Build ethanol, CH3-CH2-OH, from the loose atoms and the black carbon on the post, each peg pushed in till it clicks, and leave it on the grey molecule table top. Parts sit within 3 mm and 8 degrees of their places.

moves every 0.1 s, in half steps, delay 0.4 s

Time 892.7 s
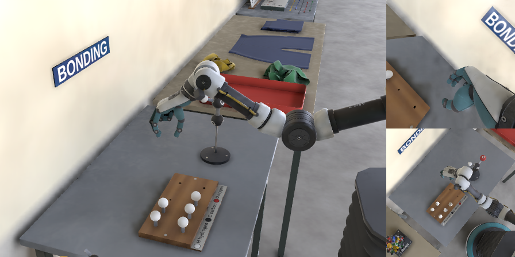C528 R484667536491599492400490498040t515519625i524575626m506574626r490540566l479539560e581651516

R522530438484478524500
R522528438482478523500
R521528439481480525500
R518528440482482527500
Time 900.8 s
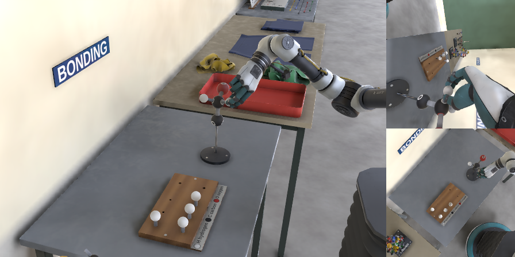C528 R535649568433574506490500400020t516530624i525564626m507565626r490543556l478542551e634648573

Rt502521494i498490497m500488496
Rt501516496i498493498m500492497
R502496496t500506499i500498500m500498499
R501496498t500500499i500501500m500502500
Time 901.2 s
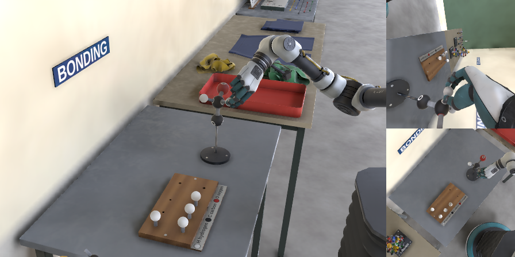C528 R535649568433574507489500401020t515528624i525563625m505564626r490543556l478542551e636647574

R500496500t500498500i500503500m500504500
Rt500496500i500505500m500505500
Rt500491499i500511499m500510499r500498504l500498504
Rt501493499m501507499r500499504l500499503
Rt501497500i499505500r500498507l500498505
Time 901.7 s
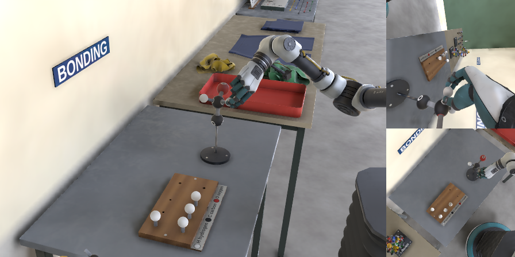C528 R535649568433574507490501401025t514526625i524565626m505566626r490543556l478542551e636647574

R504494495
R520478493498500499500r500500503l500500502
R535464489494502500500m500499500r500500502l501500502
R538472470484504498500r500500502
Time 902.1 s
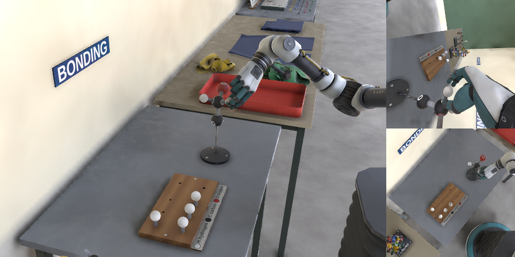C528 R535649568433574507490501401041t515518624i524575625m506575625r490542559l478540554e636647574

R530494448474508494500l500500502
R515516437467510491500r500500501l500500502
R500534433464508492500r500500501
R488550434466508494500
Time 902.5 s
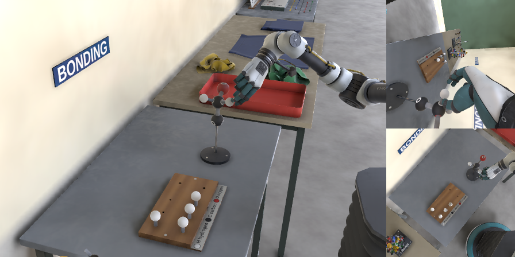C528 R540645566433574506488497401041t515519625i524575625m506575625r490541564l479539557e641642577

R479558435465510496500
R472560436464512498500
R467560439465512501500
R464562442467512501500
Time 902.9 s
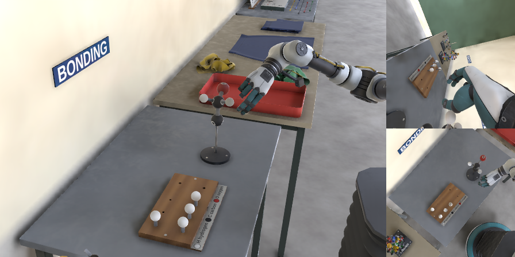C528 R542652550439578489480472406040t515519625i524575625m506574625r490541566l479539559e650641578

R459560442467514501500
R456558440467514501500
R456556440468514500500
R456552438467514497500
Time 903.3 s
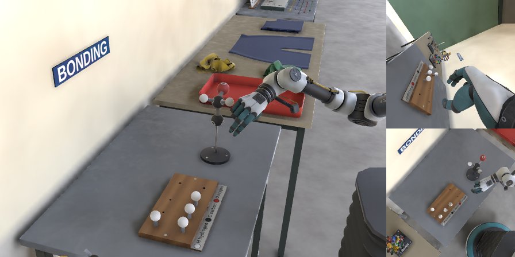C528 R535666537438574475472449419040t515519625i524575625m506574625r490541566l479539559e646661567

R454552433467514497500
R455548431467512495500
R457546432470510494500
R464536442478508495500
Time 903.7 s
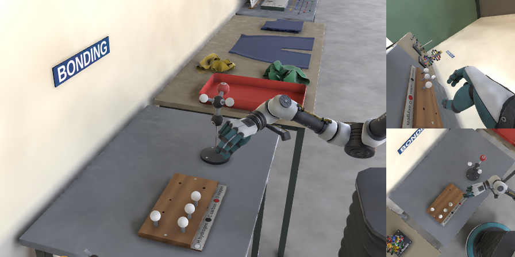C528 R526677526435568465465432435040t515519625i524575625m506574625r490541566l479539559e642675552

R471526455484504498500
R484512476
hold
hold
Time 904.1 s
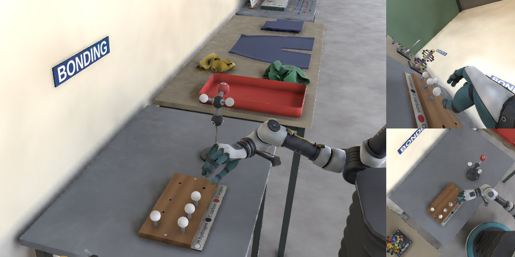C528 R517688511435561455457421456040t515519625i524575625m506574625r490541566l479539559e635686531

R503496497
R500498496
R493504491
R486510488500502500500
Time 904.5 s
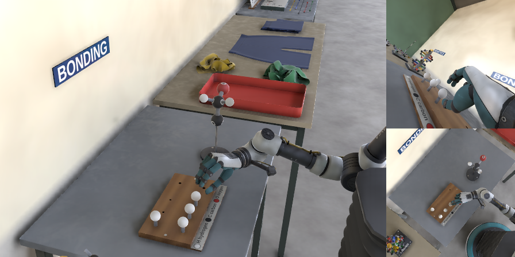C528 R513691506435559452456419461040t515519625i524575625m506574625r490541566l479539559e631687524

R482512486
R484512487t500506500i500495500m500495500
R488510486
R491506490t500505500i500495500m500495500
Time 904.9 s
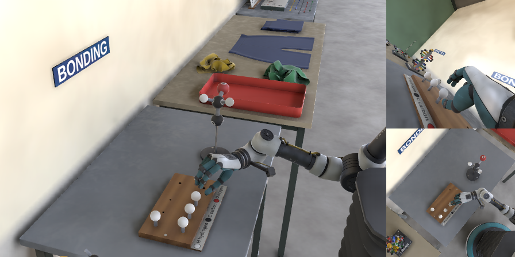C528 R512692505435559452456419461040t515519625i524575625m506574625r490541566l479539559e630688522

R496502494t500505500i500495500m500495500
Rt500505500i500495500m500495500
Rt500505500i500495500m500495500
R501496498t499500500i500497500m500501500
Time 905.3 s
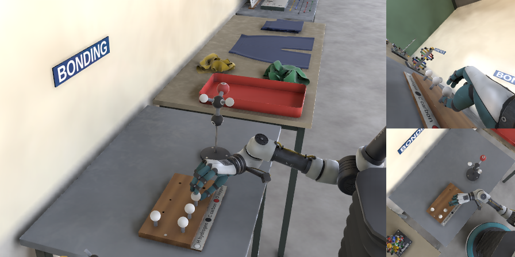C528 R509695503434559453456419461030t515524625i524570625m506569625r490541566l479539559e627687519

Rt500506498i500497499m500498499r500500499
Rt501512497i499495499m500495498r500500497l500500497
Rt501513496i499495498m500493497l501500497
Rt501512497i499494498m500494498r500500497
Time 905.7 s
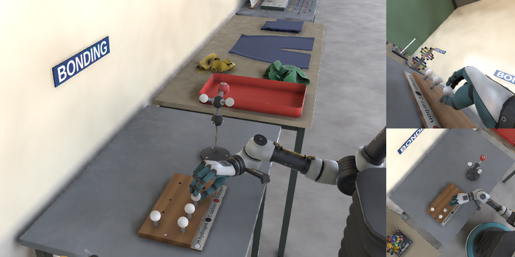C528 R508695503434559453456419461023t515527625i524566626m506566626r490541566l479539559e627687519

Rt501513497i499493498m499493498r500500497l501501498
Rl500500498
Rr500500497l500500498
R501488498t501514496l500500498
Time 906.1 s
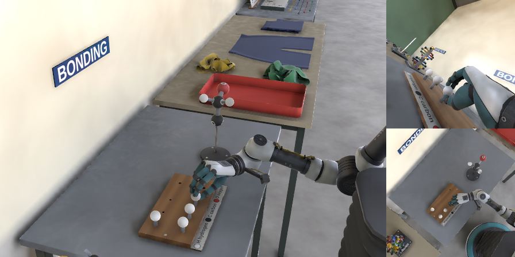C528 R508695503434559453456419461022t515529624i524565625m507566625r490540563l479539557e627687519

R501480498i499493498r500500497l500501498
R502470496l500501498
R503464499498500499500m500493497r499501498l500501498
R507462509492502494500
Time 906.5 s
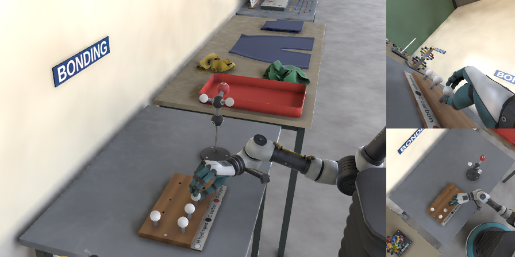C528 R508695503434559453456419461021t515529624i524565625m506565625r491540560l479540554e627687519

R510462522484504487500
R518472534477504482500r500501499l500501499
R524484542474504480500
R528492548471506477500
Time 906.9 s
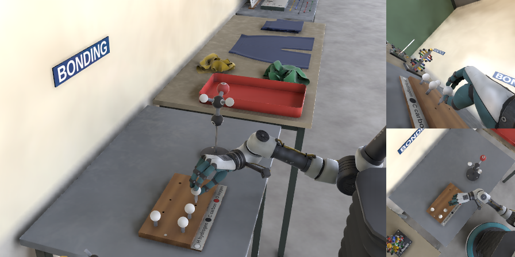C528 R509689503435559452455419462021t515529624i524565625m506565625r490541557l479541552e626687519

R529494549469506476500
R532496552471504477500
R535498556471502477500
R540502560471502475500
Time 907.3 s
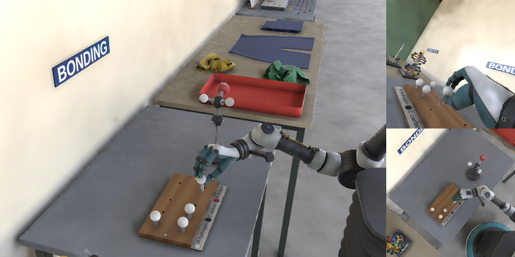C528 R513685511441558444442421478021t515529624i524565625m506565625r490542556l478542551e630686526

R546502567471502475500
R552502574472500473500
R554502579472500473500
R554502583471502475500
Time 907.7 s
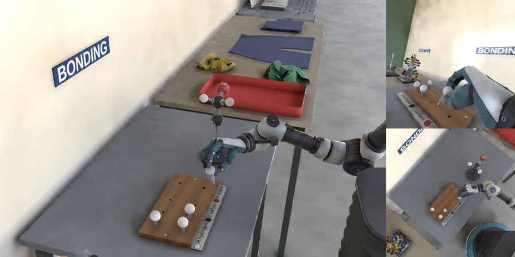C528 R521685525451554431427432499021t515529624i524565625m506565625r490542556l478542551e639681542

R552500589471504475500
R544496592471506477500
R530496588470508479500
R519498584469512481500
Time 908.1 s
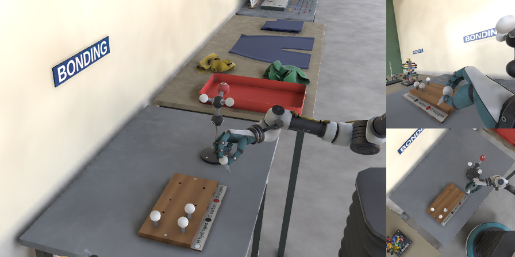C528 R531685540460548422416447511021t515529624i524565625m506565625r490542556l478542551e647674555

R508500579470514483500
R499500575470516483500
R492500570471516481500
R486500566471516481500
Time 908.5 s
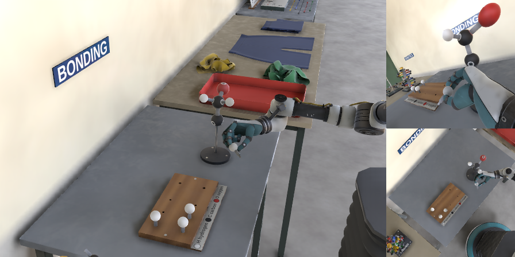C528 R540685562462534414409469528021t515529624i524565625m506565625r490542556l478542551e652661567

R479500561473518482500
R474496558472518480500
R471492553472516480500
R467488547474518480500
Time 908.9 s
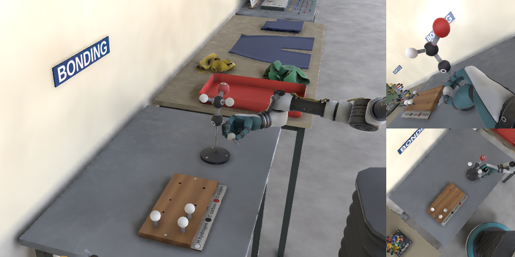C528 R538685576456522413410486542021t515529624i524565625m506565625r490542556l478542551e648659568

R467484543474518480500
R465478537474518480500
R465472531475516483500
R478474512479512487500
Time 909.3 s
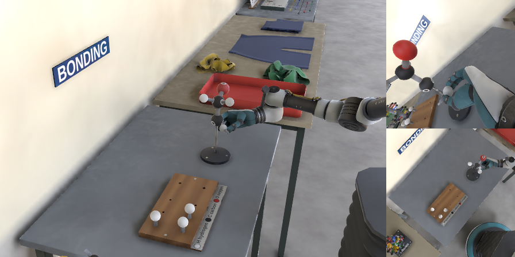C528 R531685591446510416417513554021t515529624i524565625m506565625r490542556l478542551e637658567

R487478495487508490500
R498486490495504496500
R500490494
hold
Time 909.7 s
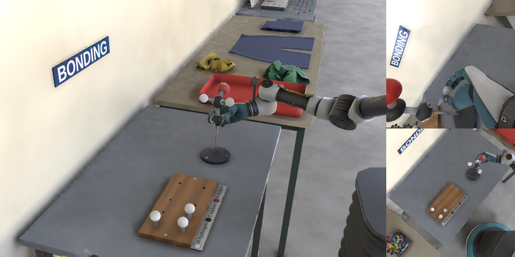C528 R524680598439502421426532559021t515529624i524565625m506565625r490542556l478542551e631657567

hold
hold
hold
hold
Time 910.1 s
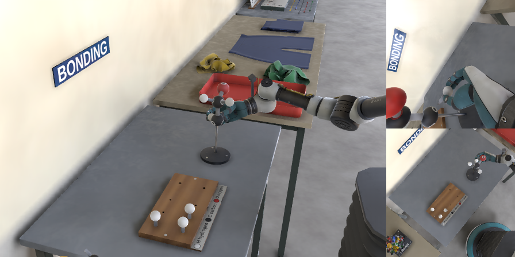C528 R522679597437501423428536559021t515529624i524565625m506565625r490542556l478542551e633657567

R504494495
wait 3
R502492490
R504490484498500499500
R506490481
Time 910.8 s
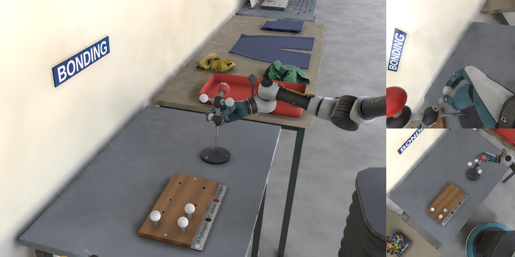C528 R523678596437501422428536559021t515529624i524565625m506565625r490542556l478542551e633657567

R505490483
R504490484
R504492484
hold
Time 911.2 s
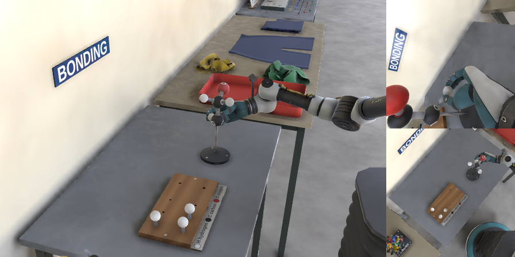C528 R523678595437501423428537559021t515529624i524565625m506565625r490542556l478542551e635658567

R502494494
hold
R502496496
hold
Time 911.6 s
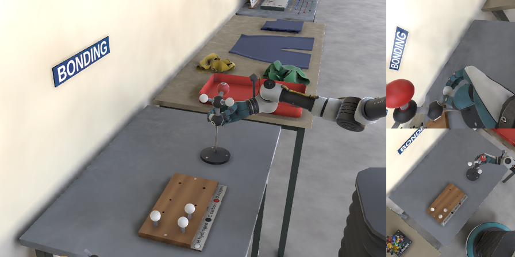C528 R524677592437501423428537559021t515529624i524565625m506565625r490542556l478542551e638659567

Ri499492498m501493498r500501499
R502494494t502523492i498487496m500489496r500501500l500500501
R504492491t503533486i497482494m499484493
R506490485t504534486
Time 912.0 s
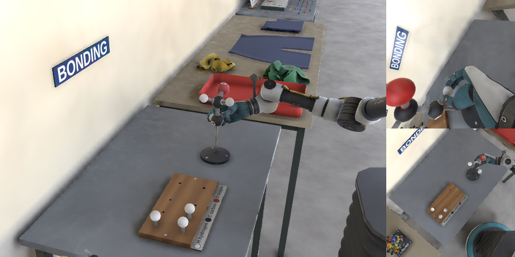C528 R524677592437501423428537559021t515529624i524565625m506565625r490542556l478542551e638659567

R508488480i497481493m500483492l501500500
R512486472t504531487m500481492
R512484466t504529487i497478492
R511482463t504529486i498479493m499480492
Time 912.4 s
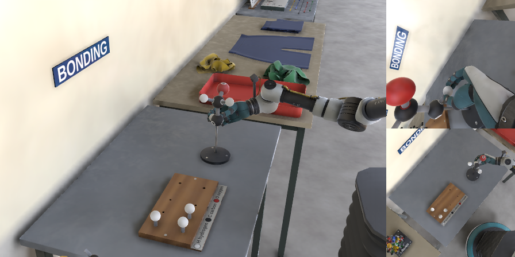C528 R524677591437501423428537559020t515530624i524565625m506565625r490543556l478542551e639659567

hold
hold
hold
hold
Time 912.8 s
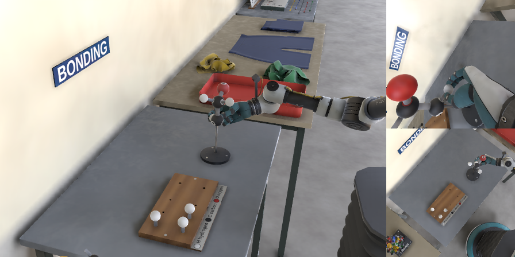C528 R525676590435501424430537560019t516536623i523570626m505570626r490543556l478542551e644659568

R497494492t502518492i496476494m500477492l500500499
R492500508t501515494i496478495m501479493
R493500506t501514494i497482495m501482494
Rt502516494i498487497m501487496
